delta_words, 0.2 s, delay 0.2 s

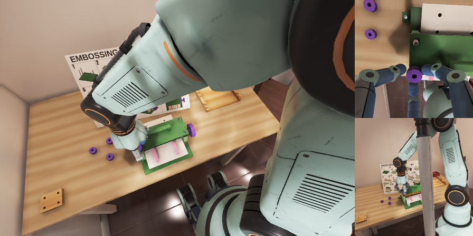R -132 510 185, 0 100 0, 99 0 -10, 30, tips 0 -23 146, 19 13 146, -20 11 146. Base. Head -22 60. Camera 642, 0 87 50, 100 0 0

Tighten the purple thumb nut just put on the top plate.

R up 4 ccw 51 open 7t500497500i504501501m496503499 B500500500 E500499
